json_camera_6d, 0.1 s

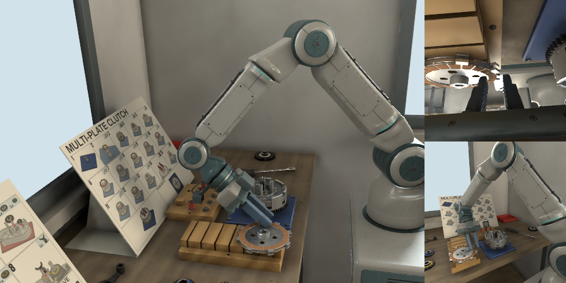R 124 175 983, 74 67 6, 25 -35 90, 22. Base. Camera 1402, -6 -93 -35
{"arm": {"position": [0.124, 0.175, 0.983], "rotation": [-0.623, 0.654, 0.429, 0.250, -0.354, 0.901], "gripper": 0.022}, "base": [0.000, 0.000, 0.000]}

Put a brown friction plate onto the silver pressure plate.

{"arm": {"position": [0.124, 0.175, 0.983], "rotation": [-0.623, 0.654, 0.429, 0.250, -0.353, 0.901], "gripper": 0.027}, "base": [0.000, 0.000, 0.000]}
